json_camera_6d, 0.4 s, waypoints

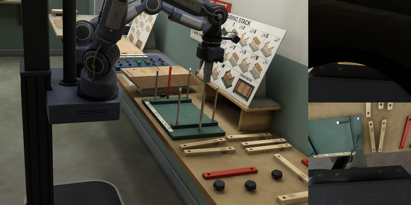R 185 -83 1307, -7 93 36, 32 37 -87, 0. L 259 -144 1855, -8 93 36, 40 36 -84, 89. Base. Camera 606, 8 -93 -36
{"right": {"position": [0.185, -0.083, 1.307], "rotation": [0.945, -0.051, 0.322, 0.318, 0.366, -0.875], "gripper": 0.000}, "left": {"position": [0.259, -0.144, 1.855], "rotation": [0.914, -0.076, 0.398, 0.397, 0.360, -0.844], "gripper": 0.089}, "base": [0.000, 0.000, 0.000]}

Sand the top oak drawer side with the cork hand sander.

{"right": {"position": [0.185, -0.083, 1.306], "rotation": [0.944, -0.052, 0.327, 0.323, 0.363, -0.874], "gripper": 0.000}, "left": {"position": [0.255, -0.086, 1.877], "rotation": [0.915, -0.083, 0.395, 0.398, 0.356, -0.846], "gripper": 0.079}, "base": [0.000, 0.000, 0.000]}
